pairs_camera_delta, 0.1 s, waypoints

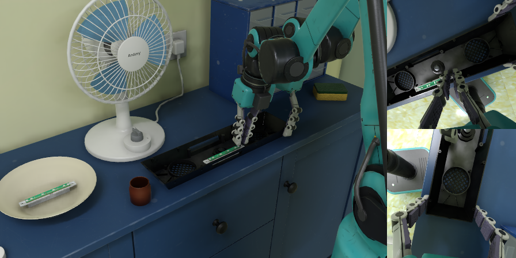R 213 -12 1138, -20 91 37, -61 -41 68, 100. L 118 19 1029, -13 77 62, 89 -19 41, 8. Camera 599, 0 -86 -52

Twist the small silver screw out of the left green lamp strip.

R: position x=+0 y=+0 z=+0 rotation rx=-0.2 ry=+0.4 rz=+0.5 grip=-5 | L: position x=+2 y=+2 z=+1 rotation rx=+0.1 ry=+18.3 rz=+10.9 grip=+1
